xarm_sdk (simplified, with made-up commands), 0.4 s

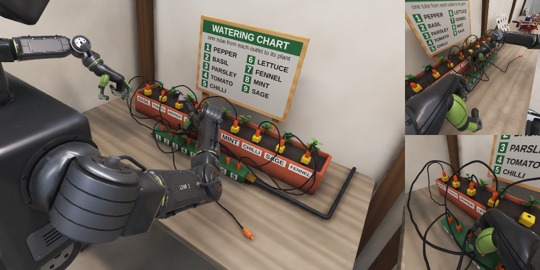R 605 83 71, -23 50 -84, 91 41 -1, 1, tips 16 36 124, 16 58 125, 7 45 63, -10 42 56, -22 42 51. L 464 279 189, -34 -40 -85, -82 57 7, 26, tips 16 -18 107, 16 -75 108, 6 -44 74, -10 -40 66, -21 -39 60. Base. Camera -101 -469 664, 70 45 -56, 58 -81 8
right.set_servo_cartesian([604.8, 82.7, 70.8, -179.5, -33.4, 114.1])
right.set_gripper_position(5)
right.move_thumb(15.8, 35.9, 123.6)
right.move_index(15.9, 58.1, 124.7)
right.move_middle(6.9, 44.7, 62.6)
right.move_ring(-10.4, 42.4, 55.8)
right.move_little(-22.1, 42.2, 50.7)
left.set_servo_cartesian([464.3, 278.9, 188.8, 175.6, -31.6, -122.2])
left.set_gripper_position(233)
left.move_thumb(16.1, -18.2, 106.5)
left.move_index(16.2, -75.3, 107.6)
left.move_middle(6.4, -43.7, 74.4)
left.move_ring(-9.7, -40.4, 65.9)
left.move_little(-21.0, -38.8, 59.9)
base.move(0.0, 0.0, 0.0)

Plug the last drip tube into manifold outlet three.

right.set_servo_cartesian([605.3, 82.3, 60.3, -179.0, -33.7, 113.8])
right.set_gripper_position(0)
right.move_thumb(17.0, 54.2, 117.0)
right.move_index(18.8, 41.3, 117.9)
right.move_middle(6.8, 44.7, 62.5)
right.move_ring(-10.6, 42.6, 55.5)
right.move_little(-21.7, 42.2, 50.7)
left.set_servo_cartesian([464.4, 278.7, 188.8, 175.6, -31.6, -122.2])
left.move_thumb(16.1, -18.6, 106.2)
left.move_index(16.8, -75.7, 107.4)
left.move_middle(6.6, -43.7, 73.8)
left.move_ring(-9.8, -40.6, 65.7)
left.move_little(-20.7, -38.7, 60.0)
